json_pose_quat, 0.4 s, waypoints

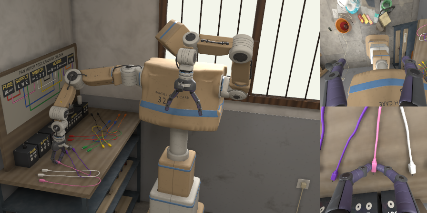R 224 -632 16, -4 -17 -98, 98 -18 0, 8, tips 0 -11 146, 0 13 146. L 275 69 452, 0 0 -100, 0 -100 0, 126, tips 0 75 146, 0 -74 147. Base. Camera 1493 312 981, -89 -25 -38, -29 96 3
{"right": {"position": [0.224, -0.632, 0.016], "rotation": [0.054, 0.767, 0.636, -0.069], "gripper": 0.008, "thumb": [0.000, -0.011, 0.146], "index": [0.000, 0.013, 0.146]}, "left": {"position": [0.275, 0.069, 0.452], "rotation": [0.001, -1.000, -0.001, 0.001], "gripper": 0.126, "thumb": [0.000, 0.075, 0.146], "index": [0.000, -0.074, 0.147]}, "base": [0.000, 0.000, 0.000]}

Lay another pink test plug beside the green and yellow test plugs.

{"right": {"position": [0.212, -0.621, 0.049], "rotation": [0.056, 0.779, 0.621, -0.065], "gripper": 0.000, "thumb": [0.000, 0.013, 0.131], "index": [0.000, -0.023, 0.123]}, "left": {"position": [0.276, 0.069, 0.452], "rotation": [0.000, -1.000, -0.001, 0.001]}}
